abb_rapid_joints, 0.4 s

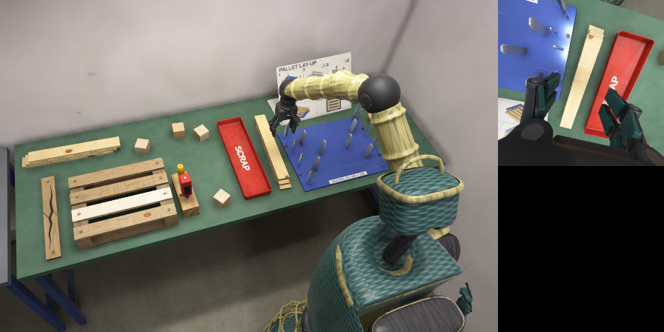R joints 138 -13 9 90 4 -47 14, 801 -25 238, -1 -1 -100, 4 100 -1, 78. Torso joints 724. Base. Camera -227 582 1568, 53 -24 -81, -32 -94 7
MoveAbsJ [137.8,-12.7,8.7,89.9,4.1,-47.1,14.4], vmax, fine, tool0;
g_MoveTo 77.9;
Set_torso [723.9];
Set_base [0.0,0.0,0.0];

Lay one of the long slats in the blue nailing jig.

MoveAbsJ [137.3,-12.8,9.0,89.3,4.1,-46.9,14.6], vmax, fine, tool0;
